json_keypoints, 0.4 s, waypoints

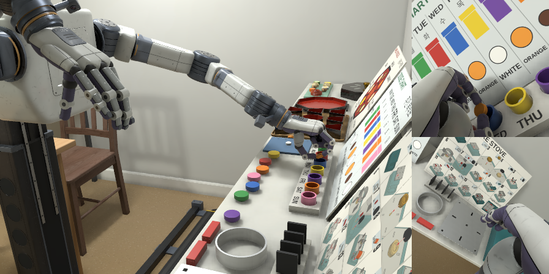R 460 -334 301, 0 0 -100, 100 0 0, 96, tips 15 -12 123, 21 106 124, 4 106 125, -13 107 122, -28 104 102. L 746 217 41, 42 -1 -91, -91 1 -42, 7, tips 18 -31 107, 18 -61 108, 7 -45 65, -10 -42 57, -22 -41 52. Base. Camera 848 -796 459, -38 87 -33, 92 38 -5
{"right": {"points": [460.5, -333.7, 420.7, 402.4, -333.7, 300.7, 518.4, -333.6, 300.6], "thumb": [15.0, -12.0, 123.1], "index": [21.1, 105.7, 124.2], "middle": [3.9, 106.3, 125.3], "ring": [-12.5, 106.7, 121.6], "little": [-28.1, 104.4, 102.2]}, "left": {"points": [696.6, 217.9, 150.3, 734.1, 216.9, 35.5, 758.8, 216.7, 46.8], "thumb": [18.0, -30.9, 106.6], "index": [18.0, -61.1, 108.2], "middle": [6.7, -44.9, 64.8], "ring": [-10.4, -41.6, 57.5], "little": [-21.7, -40.6, 52.5]}, "base": [0.0, 0.0, 0.000]}

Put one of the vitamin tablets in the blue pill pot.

{"right": {"points": [460.5, -332.8, 421.4, 402.4, -332.8, 301.4, 518.4, -332.7, 301.3]}, "left": {"points": [696.6, 217.6, 148.3, 738.8, 217.6, 35.5, 756.9, 217.6, 44.0], "thumb": [18.1, -32.2, 105.4], "index": [18.6, -56.4, 106.3], "middle": [6.7, -45.0, 64.8], "ring": [-10.6, -41.7, 57.1], "little": [-21.1, -40.2, 52.8]}, "base": [0.0, 0.3, 0.000]}
